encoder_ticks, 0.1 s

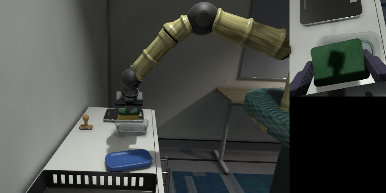R joints -81 67 -5 73 130 -39 112, 305 609 126, 58 9 -81, 13 -99 -1, 85. Torso joints 791. Camera -590 546 479, 95 -1 -30, 0 -100 4
1121,2807,1992,2882,3525,1603,3327,85,791

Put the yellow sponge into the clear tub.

1147,2832,1988,2859,3548,1577,3355,84,791
